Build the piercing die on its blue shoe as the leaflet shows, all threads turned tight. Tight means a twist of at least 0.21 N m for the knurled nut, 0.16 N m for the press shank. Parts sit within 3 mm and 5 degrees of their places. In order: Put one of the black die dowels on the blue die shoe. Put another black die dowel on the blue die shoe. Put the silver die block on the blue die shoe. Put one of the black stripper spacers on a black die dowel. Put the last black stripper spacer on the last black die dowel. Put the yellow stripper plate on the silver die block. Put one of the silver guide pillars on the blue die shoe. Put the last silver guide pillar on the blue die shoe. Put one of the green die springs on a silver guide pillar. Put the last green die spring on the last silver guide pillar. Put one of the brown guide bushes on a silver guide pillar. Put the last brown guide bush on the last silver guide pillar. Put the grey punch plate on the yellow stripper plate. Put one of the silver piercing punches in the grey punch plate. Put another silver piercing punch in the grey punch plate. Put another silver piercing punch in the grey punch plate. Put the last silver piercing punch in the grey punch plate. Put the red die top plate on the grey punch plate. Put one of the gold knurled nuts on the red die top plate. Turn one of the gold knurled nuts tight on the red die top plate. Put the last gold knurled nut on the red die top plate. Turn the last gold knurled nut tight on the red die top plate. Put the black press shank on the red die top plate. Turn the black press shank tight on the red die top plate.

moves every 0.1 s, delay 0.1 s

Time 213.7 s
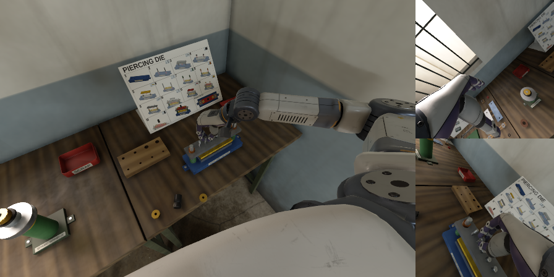C553 R497633349494600499410495543003t515538624i525557626m506554625r490542557l478541552e602578319 L350533247500600500541500409096t515512623i521394624m504394625r487393622l472396602e367552179 E476553

Rm500499500
hold
hold
R500501500t502505498i498496498r500500501l500500501
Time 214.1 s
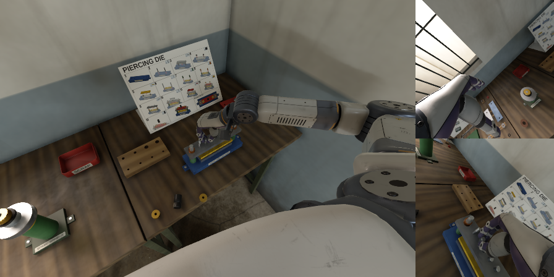C553 R497635349494600499410495543003t515538624i525557626m506554625r490542557l478541552e602579318 L350533247500600500541500409096t515512623i521394624m504394625r487393622l472396602e367552179 E476553

R500504500
R500506500r500499502
R500506500l501499501
R500504500
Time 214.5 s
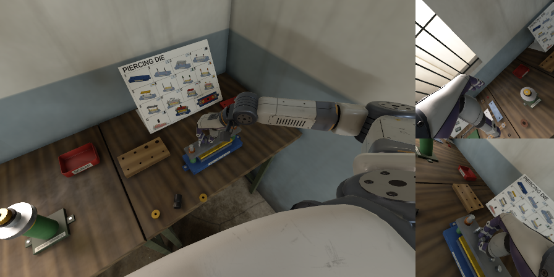C553 R497636349493600499410495543003t516537624i524557625m506554625r490542559l478541553e602579318 L350533247500600500541500409096t515512623i521394624m504394625r487393622l472396602e367552179 E476553

hold
R500500500
Rt501506499i499494498
hold
hold
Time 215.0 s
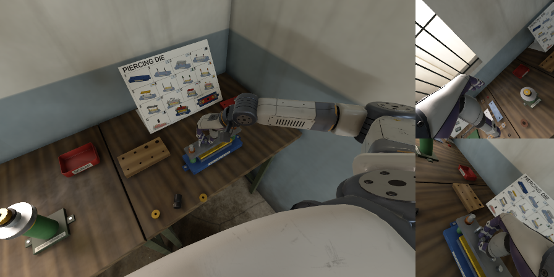C553 R497637349493600499410495543003t516537624i524557625m506554625r490541559l479540554e602579318 L350533247500600500541500409096t515512623i521394624m504394625r487393622l472396602e367552179 E476553

hold
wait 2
Rt500502499i499498499
R500500500t500499500i500501500m500501500
Rt500498500i500502500m500503500
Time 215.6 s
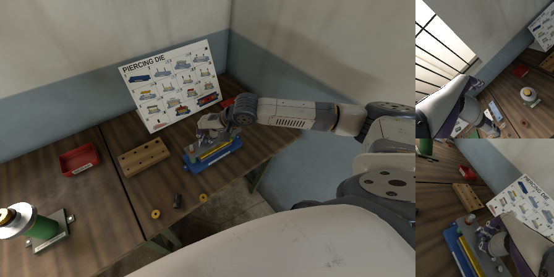C553 R497637349494600499410495543003t515537625i524558625m506554625r490541559l479540554e602579318 L350533247500600500541500409096t515512623i521394624m504394625r487393622l472396602e367552179 E476553

Rt500496500i500504500m500505500
Rt500488500i500511500m500514500r500500502l500500502
Rt500474499i500522500m500523500r500498503l500499504
Rt500462497i500526500m500527500r500498503
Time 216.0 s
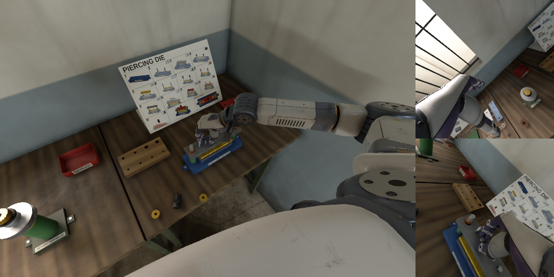C553 R497637349493600499410495543015t515533624i524563626m506561625r490541560l479540554e602579318 L350533247500600500541500409096t515512623i521394624m504394625r487393622l472396602e367552179 E476553

Rt500465496m500520500r500499503l501499503
Rt500483498
Rt501503501r500500502l500500502
Rt501510503
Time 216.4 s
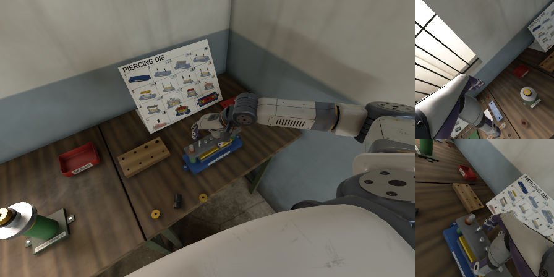C553 R497637349494600499410495543080t515494622i524589626m506588625r490539564l479539558e602579318 L350533247500600500541500409096t515512623i521394624m504394625r487393622l472396602e367552179 E476553

Rt499508502r500501501l500500501
Rr500501501
R500499500t499502500
R500489500
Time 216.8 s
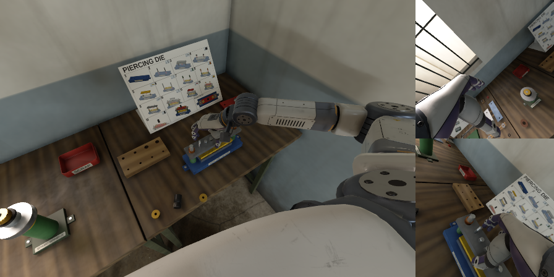C553 R497637349493600499410495543071t515503625i524589626m506589625r490540565l478539560e602579318 L350533247500600500541500409096t515512623i521394624m504394625r487393622l472396602e367552179 E476553

R501474501
R504462511500502500500
R511460524500505499500
R517472539500508499500
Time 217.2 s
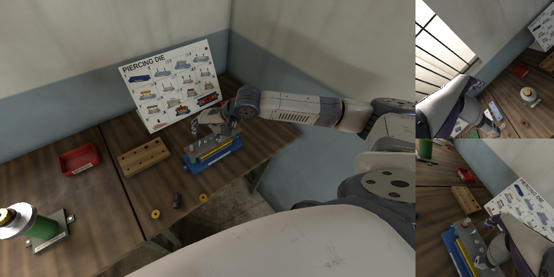C553 R498629350493600499410495544070t515504625i524589626m506589625r490540566l478539560e603576319 L350533247500600500541500409096t515512623i521394624m504394625r487393622l472396602e367552179 E476553

R522491550499511499500
R524508555499512499500
R525515556500512499500
R525517556500512499500
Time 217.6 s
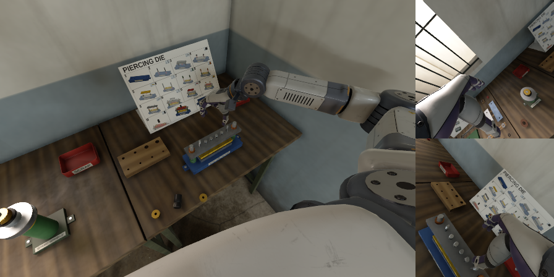C553 R506623367495600499417496555070t515504625i524589626m506589625r490540566l478539560e603573320 L350533247500600500541500409096t515512623i521394624m504394625r487393622l472396602e367552179 E476553

R525518555500512498500
R525518555500512498500
R524517555501512498500
R525517556501512499500e481505512
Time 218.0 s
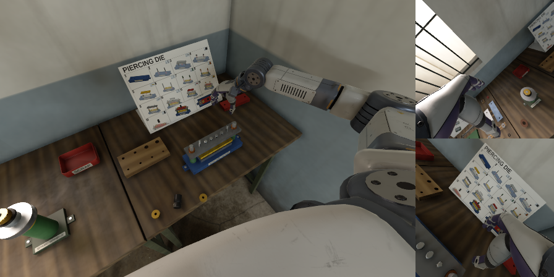C553 R515630389496600499426498568070t515504625i524589626m506589625r490540566l478539560e599576322 L350533247500600500541500409096t515512623i521394624m504394625r487393622l472396602e367552179 E476553

R525517556501512499500
R525517555501512498500
R524518556501512498500
R523521554501512498500
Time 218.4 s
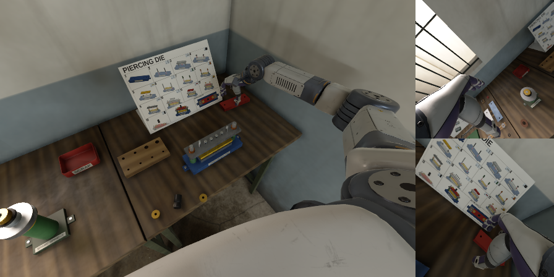C553 R525636410498600499438499578070t515504625i524589626m506589625r490540566l478539560e590578327 L350534247500600500541500409096t515512623i521394624m504394625r487393622l472396602e367552179 E476553

R521526551501511499500
R516531537501508498500
R509533521
R503526508501502499500
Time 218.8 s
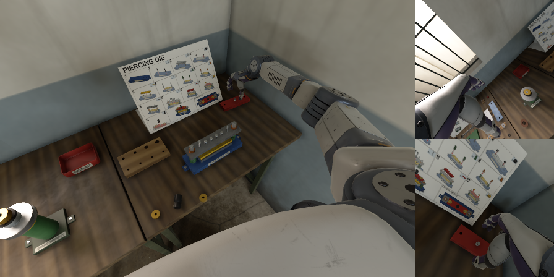C553 R533646429499600499449500586070t515504625i524589626m506589625r490540566l478539560e573582334 L350534247500600500541500409096t515512623i521394624m504394625r487393622l472396602e367552179 E476553

R501513502
hold
R500500500
hold
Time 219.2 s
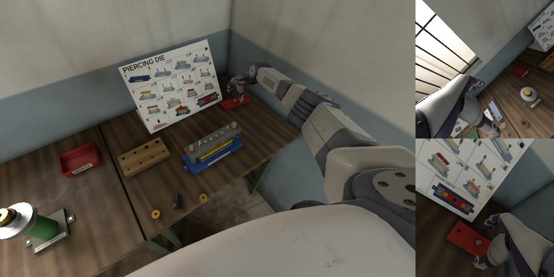C553 R534652431500600500451500587070t515504625i524589626m506589625r490540566l478539560e567584334 L350534247500600500541500409096t515512623i521394624m504394625r487393622l472396602e367552179 E476553

R500503501
R500511501
R500520501
R500525500
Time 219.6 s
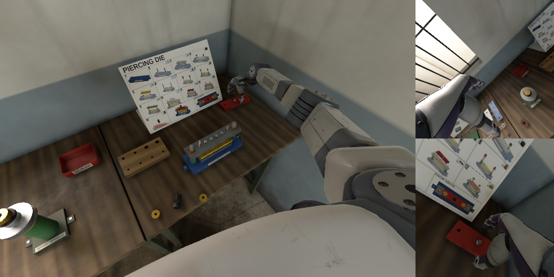C553 R534654431500600500451500587070t515504625i524589626m506589625r490540566l478539560e566584335 L350534247500600500541500409096t515512623i521394624m504394625r487393622l472396602e367552179 E476553

R500523500
R500514500
hold
hold
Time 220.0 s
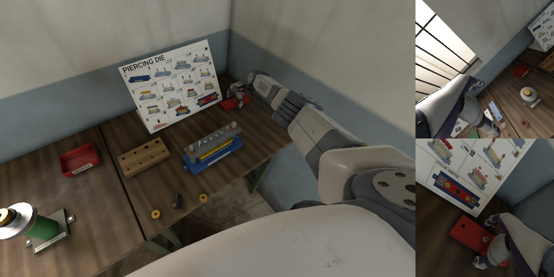C553 R534662431500600500451500587070t515504625i524589626m506589625r490540566l478539560e557586335 L350534247500600500541500409096t515512623i521394624m504394625r487393622l472396602e367552179 E476553

R500500500
hold
Rt500504500i500496500m500495500
hold
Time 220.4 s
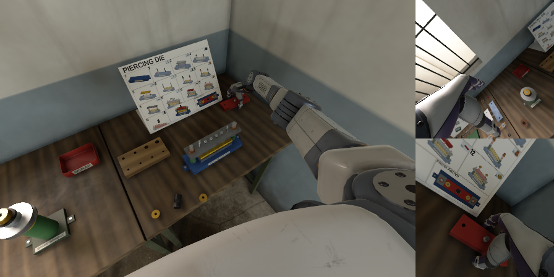C553 R534662431500600500451500587070t515504625i524589626m506589625r490540566l478539560e557586335 L350534247500600500541500409096t515512623i521394624m504394625r487393622l472396602e367552179 E476553

Rt500504500i500496500m500495500
Rt500504500i500496500m500495500
Rt500504500i500495500m500495500
Rt500504500i500495500m500495500
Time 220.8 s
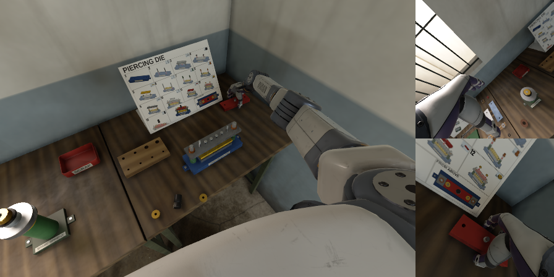C553 R534662431500600500451500587059t515509625i524584626m506583625r490540566l478539560e557586335 L350534247500600500541500409096t515512623i521394624m504394625r487393622l472396602e367552179 E476553

Rt500504500i500495500m500495500
Rt500504500i500495500m501500500
Rt500504500i500499500m500501500
Rt500504500
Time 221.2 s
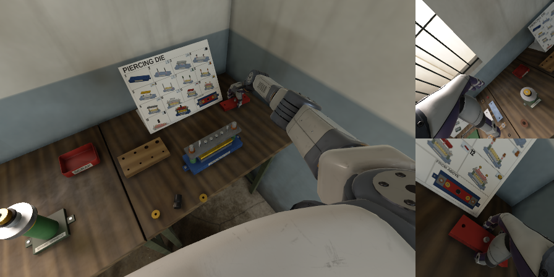C553 R534662431500600500451500587050t515514625i524579626m507580626r490540566l478539560e557586335 L350534247500600500541500409096t515512623i521394624m504394625r487393622l472396602e367552179 E476553

Rt500508499i499495499m500494499l500500499
Rt502523495i498485497m500486496r500500497l501501498
Rt503537488i498478495m499479493l501500497
Rt504540486i498477495m499479493r500500497l501501497
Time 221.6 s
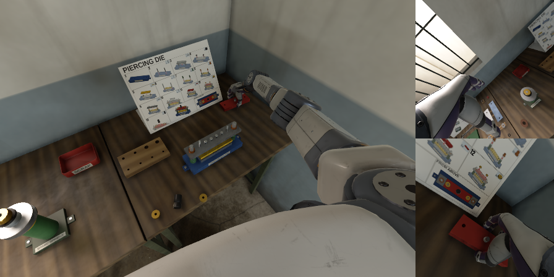C553 R534662431500600500451500587046t515517624i524578625m507579625r490540564l479539558e557586335 L350534247500600500541500409096t515512623i521394624m504394625r487393622l472396602e367552179 E476553

R500498500t504541486i498476495m499478494r500500497
R500494500r500500497l500500498
R500488501r500500497l500500498
R500475501r500500497l500500498
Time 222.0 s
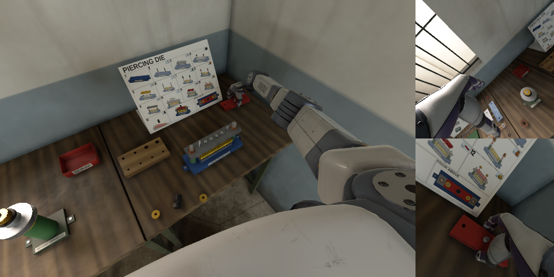C553 R534662431500600500451500587046t515517624i524578625m506578625r490540561l479540555e558586335 L350534247500600500541500409096t515512623i521394624m504394625r487393622l472396602e367552179 E476553

R499459499
R495448490r500501498l500501498e549483495
R491444478500499500500e552480493
R486453463e553483487
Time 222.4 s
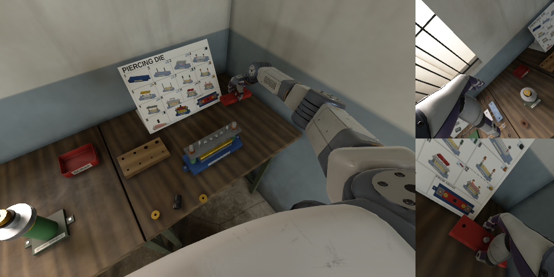C554 R533649429500600500451500587046t515517625i524577625m506577626r490541558l478541553e570584333 L350534247500600500541500409096t515512623i521394624m504394625r487393622l472396602e367552178 E476553

R480464451500498501500m500479492r500501499l500501499e549487483
R478475443500498501500e543490482
R476475442500498501500e536489483
R477475442500498501500t503542485r499501499l500500499e529490485
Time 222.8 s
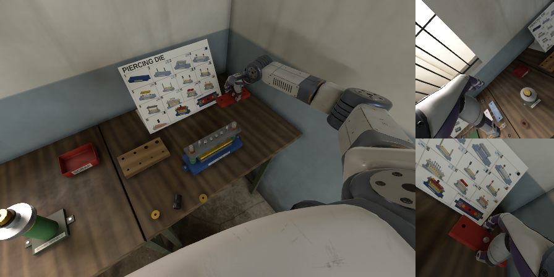C553 R527638411500600500449500586046t515517625i524577625m507577626r490542557l478542552e589578327 L350533247500600500541500409096t515512623i521394624m504394625r487393622l472396602e367552178 E476553

R476474442500498501500e523490487
R476475442500498501500e518492489
R476475443500498500500e514492492
R476476443499497500500e510494494
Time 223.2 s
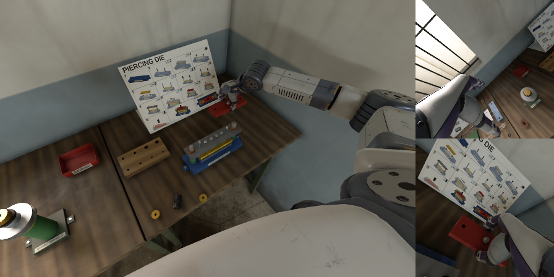C553 R518630389500600500447500585045t515517625i524577625m507577626r490542556l478542551e599575322 L350534247500600500541500409096t515512623i521394624m504394625r487393622l472396602e367552179 E476553

R476475443e507495496
R476475443500498501500e505497497
R477477443500498501500e500499500
R480484450500498500500e497502502
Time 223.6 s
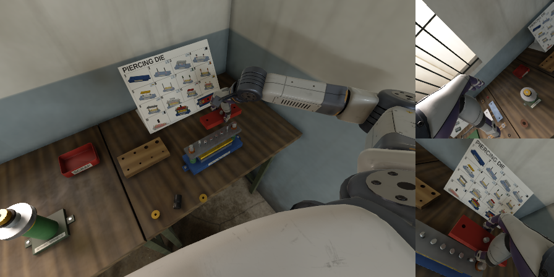C553 R510623367500600500445500584045t515517625i524577625m507577626r490542556l478542551e603573320 L350533247500600500541500409096t515512623i521394624m504394625r487393622l472396602e367552179 E476553

R483492460500498500500e495504503
R490501476e495504502
R495506489e498505500
R499507498e499503500
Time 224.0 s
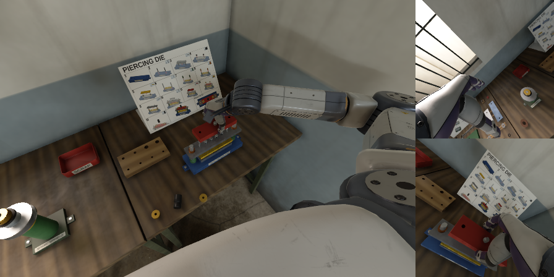C553 R505622354500600500444500583045t515517625i524577625m507577626r490542556l478542551e602575320 L350533247500600500541500409096t515512623i521394624m504394625r487393622l472396602e368552179 E476553

R499504500e499502500
R499500500e500501500
Rt505542485
hold
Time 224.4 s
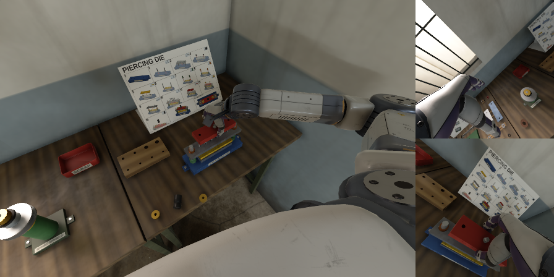C553 R504625354500600500444500583045t515517625i524577625m507577626r490542556l478542551e601576320 L350533247500600500541500409096t515512623i521394624m504394625r487393622l472396602e367552179 E476553

R500495499
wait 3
R500495498
hold
R500495498
hold
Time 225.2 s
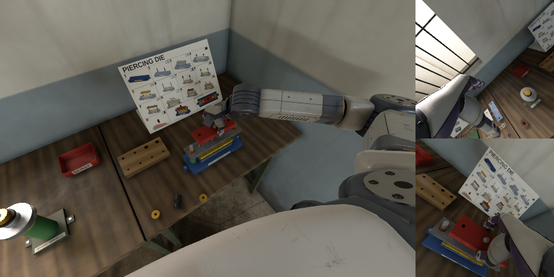C553 R505625354500600500444500583046t515517625i524577625m507577626r490542556l478542551e601576320 L350533247500600500541500409096t515512623i521394624m504394625r487393622l472396602e367552179 E476553

hold
R500496498500500499500
R499496498502500498500
R499497498
R499499498502500499500
R500502498
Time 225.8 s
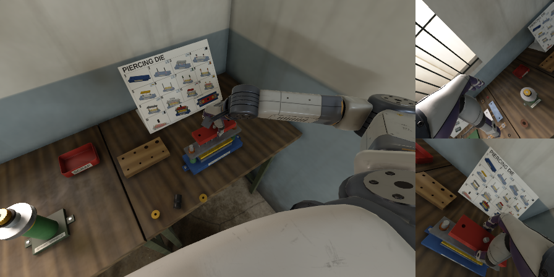C553 R504625354501600502444499583046t515517625i524577625m507577626r490542556l478542551e601576320 L350533247500600500541500409096t515512623i521394624m504394625r487393622l472396602e367552179 E476553

R500503499
R500502500
R500502499
R500502499
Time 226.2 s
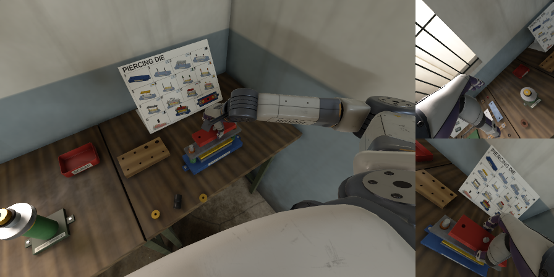C553 R504627353502600502444499583046t515517625i524577625m507577626r490542556l478542551e600577320 L350533247500600500541500409096t515512623i521394624m504394625r487393622l472396602e367552179 E476553

R500501499
R500499499
hold
hold
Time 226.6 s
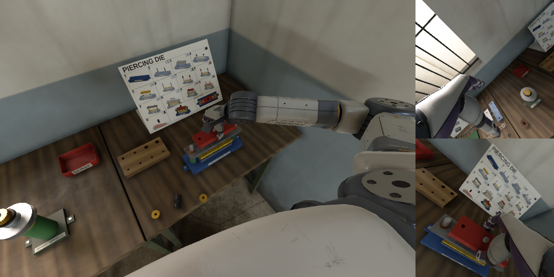C553 R504629354502600502444499583046t515517625i524577625m507577626r490542556l478542551e600578320 L350533247500600500541500409096t515512623i521394624m504394625r487393622l472396602e367552179 E476553

hold
R500502499
R500508499
R500515498
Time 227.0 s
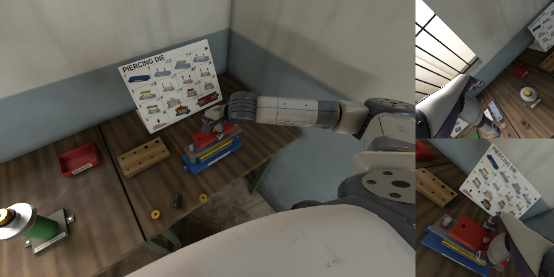C553 R504630354502600502444499583046t515517625i524577625m507577626r490542556l478542551e600578319 L350533247500600500541500409096t515512623i521394624m504394625r487393622l472396602e367552179 E476553

R500514498
R500509498
hold
hold
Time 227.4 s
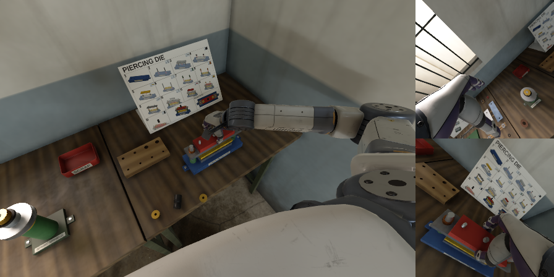C553 R505637353502600502444499583045t515517625i524577625m507577626r490542556l478542551e600581318 L350533247500600500541500409096t515512623i521394624m504394625r487393622l472396602e367552179 E476553

R500500499t503533491i499483497m498484495
Rt501512498i500494499m499494498
R500499499t500499500i500501500m500501500
Rt500497500i500503500m501503500
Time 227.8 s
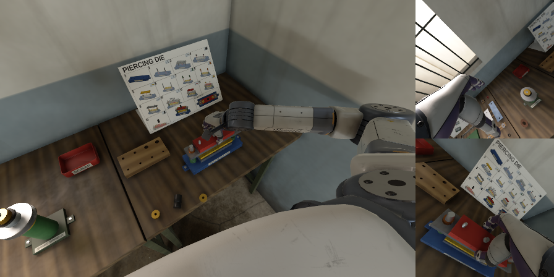C553 R504637354502600502444499583046t515516625i524577626m506578626r490542556l478542551e600581319 L350533247500600500541500409096t515512623i521394624m504394625r487393622l472396602e367552179 E476553

Rt500496500i500505500m501505500
Rt500485499i499515500m500515500r500500503l501499504
Rt500488500i499511500m500510500r500499504l500499503
Rt500494500i500504500m499504500r500498507l501498506
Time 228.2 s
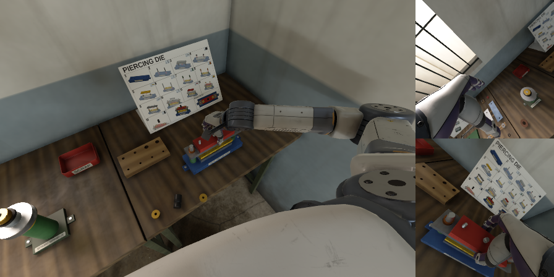C553 R504636354502600502444499583061t515509625i524585626m507585626r490542557l478541552e600581319 L350534247500600500541500409096t515512623i521394624m504394625r487393622l472396602e367552179 E476553

Rt500501500l500500503
Ri500498500r500501503l500500503
Rr500500502l500500502
Rt500501500r500500502
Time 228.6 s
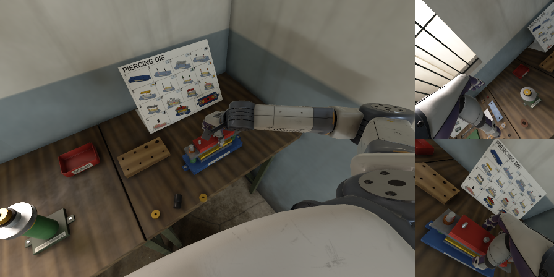C553 R504636354502600502444499583071t515504624i524589626m506590626r490541564l478540558e600581319 L350534247500600500541500409096t515512623i521394624m504394625r487393622l472396602e367552179 E476553

R500497500
R500484500l501500501e500491504
R500469499
R499456496500496500500r500499501
R498455491500491499500l500499501
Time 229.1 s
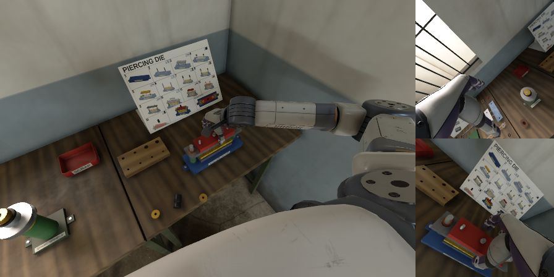C553 R504631353502600502444499583070t515504624i524589626m506590626r490541565l479540559e600578320 L350533247500600500541500409096t515512623i521394624m504394625r487393622l472396602e367552179 E476553

R497470486500486499500
R496490482499482500500
R497506480499479500500
R497510480499478500500
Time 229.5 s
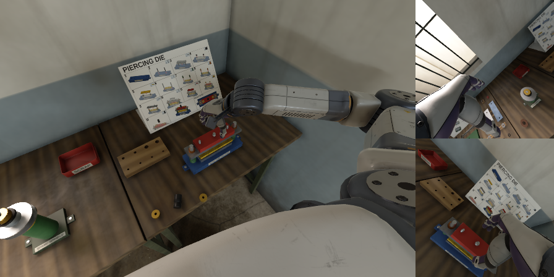C553 R503619349502600503431500572070t515504624i524589626m506590626r490540566l478539560e602573320 L350533247500600500541500409096t515512623i521394624m504394625r487393622l472396602e367552179 E476553

R496511479499479500500
R496510479499479500500
R496510478499479500500
R496510479499479501500
